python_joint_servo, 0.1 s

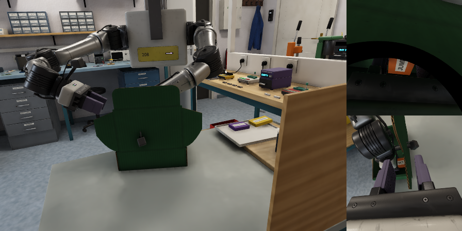R joints 72 41 -77 75 134 -63 -75, 611 -160 242, -4 86 -50, 100 4 -2, 36. L joints 75 0 -108 66 83 -67 71, 532 -63 25, 0 0 -100, 3 -100 0, 47. Torso joints 338. Camera 1248 67 429, -94 -1 -34, 1 100 -5
right.servo_j([1.254, 0.721, -1.335, 1.312, 2.333, -1.107, -1.303])
right.gripper.move(0.036)
left.servo_j([1.303, 0.006, -1.890, 1.151, 1.444, -1.174, 1.244])
left.gripper.move(0.047)
torso.move(0.338)

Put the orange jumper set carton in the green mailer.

left.servo_j([1.294, 0.002, -1.893, 1.139, 1.440, -1.168, 1.239])
left.gripper.move(0.060)
